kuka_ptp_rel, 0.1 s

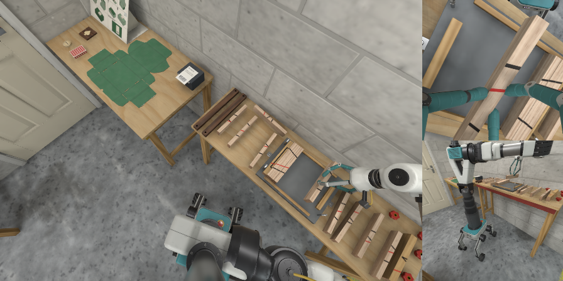R joints 91 93 -76 111 -73 91 133, 395 -380 968, 5 27 -96, 40 88 27, 25, tips 0 -13 199, 18 12 200, -18 12 200. Torso joints 285. Base. Head 20 69. Camera 107 7 1784, 34 13 -93, 34 -94 -1

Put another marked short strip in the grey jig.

PTP_REL {A1 -0.80, A2 -1.96, A3 -0.06, A4 0.58, A5 -0.28, A6 -2.02, A7 2.06}
GRIP(10.0)
